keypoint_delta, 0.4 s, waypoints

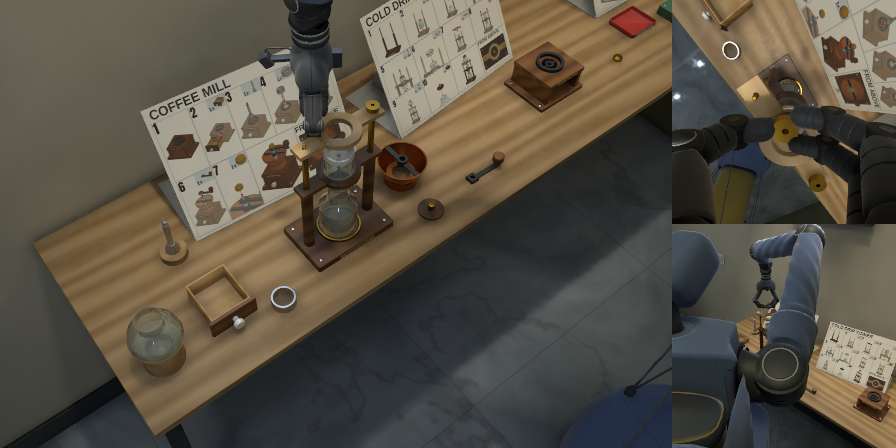R -39 930 916, 1 100 -1, -2 1 100, 13, tips 0 -20 158, 15 15 159, -15 15 160. Base. Camera 2059, 0 81 59, 100 0 0

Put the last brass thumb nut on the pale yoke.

R495514467504499514494499486t500505498i500497499m500494497 B500500500
